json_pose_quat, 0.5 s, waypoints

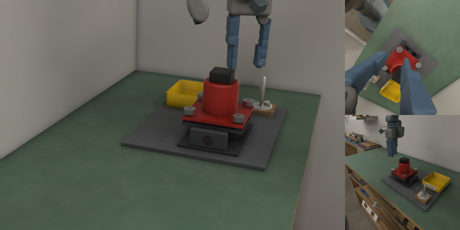R 530 145 205, 0 0 -100, 77 64 0, 39. Camera 40 1086 488, 53 -77 -36, -82 -58 4
{"arm": {"position": [0.530, 0.145, 0.205], "rotation": [0.002, -0.423, -0.906, 0.001], "gripper": 0.039}}

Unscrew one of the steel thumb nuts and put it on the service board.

{"arm": {"position": [0.531, 0.148, 0.128], "rotation": [0.000, -0.485, -0.874, -0.001]}}
